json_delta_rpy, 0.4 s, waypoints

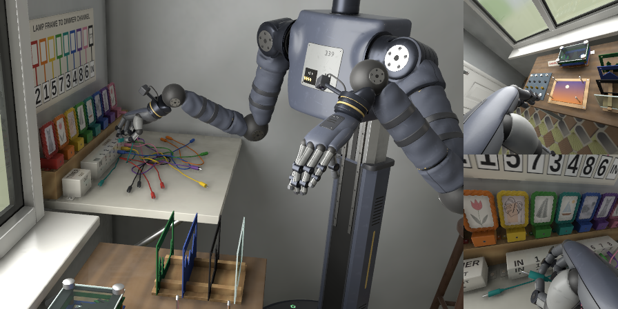R 452 -490 112, 50 4 -87, 19 -98 6, 0, tips 18 35 106, 19 56 108, 7 45 63, -10 43 56, -22 41 51. L 423 292 261, 0 0 -100, -100 0 0, 96, tips 15 12 123, 21 -106 124, 4 -106 125, -13 -107 122, -28 -104 102. Base. Camera 1150 934 646, -59 -74 -34, -79 61 5

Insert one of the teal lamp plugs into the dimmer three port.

{"right": {"position": {"x": -35.9, "y": -38.4, "z": -0.7}, "rotation": {"roll": 1.7, "pitch": 0.9, "yaw": -31.0}, "thumb": {"thumb_x": 1.0, "thumb_y": 8.8, "thumb_z": -5.1}, "index": {"index_x": 1.4, "index_y": -8.6, "index_z": -4.7}, "middle": {"middle_x": 0.0, "middle_y": -1.3, "middle_z": 1.6}, "ring": {"ring_x": -0.2, "ring_y": 0.3, "ring_z": -0.3}, "little": {"little_x": 0.5, "little_y": -0.2, "little_z": 0.3}}, "left": {"position": {"x": -0.2, "y": 0.3, "z": -0.4}, "rotation": {"roll": -0.1, "pitch": 0.0, "yaw": 0.0}}, "base": {"forward": 0.1, "left": 0.0, "turn_left": 0.0}}
